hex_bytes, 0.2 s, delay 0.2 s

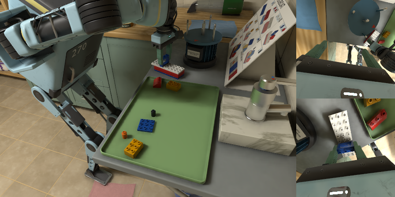R 49 416 773, 0 100 1, -66 1 -75, 47. L 168 174 956, 0 100 0, -41 0 -91, 110. Camera 475, -3 63 77, 100 5 0

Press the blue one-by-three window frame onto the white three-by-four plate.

7FF7FF7C780C80C802753800800800800800800000
